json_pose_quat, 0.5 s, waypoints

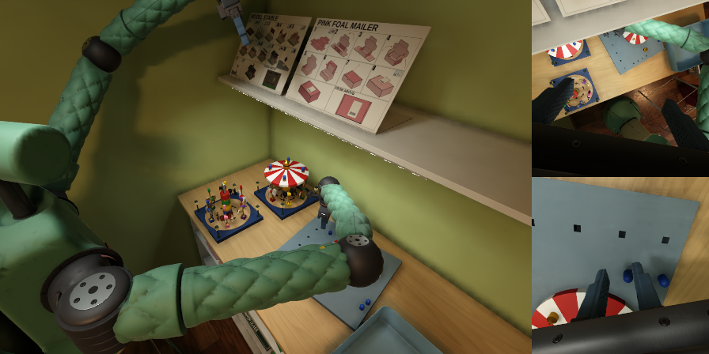R 906 -283 77, -1 0 -100, 96 29 -1, 30. L 739 -31 831, 12 -33 -94, -71 -69 15, 110. Base. Camera 88 -685 968, 60 55 -58, 66 -75 -4
{"right": {"position": [0.906, -0.283, 0.077], "rotation": [0.002, -0.594, -0.804, 0.003], "gripper": 0.030}, "left": {"position": [0.739, -0.031, 0.831], "rotation": [0.131, 0.912, -0.370, 0.121], "gripper": 0.110}, "base": [0.000, 0.000, 0.000]}

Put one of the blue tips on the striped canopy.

{"right": {"position": [0.920, -0.312, 0.065], "rotation": [0.000, -0.594, -0.804, 0.003]}, "left": {"position": [0.739, -0.030, 0.831], "rotation": [0.132, 0.912, -0.370, 0.121]}}
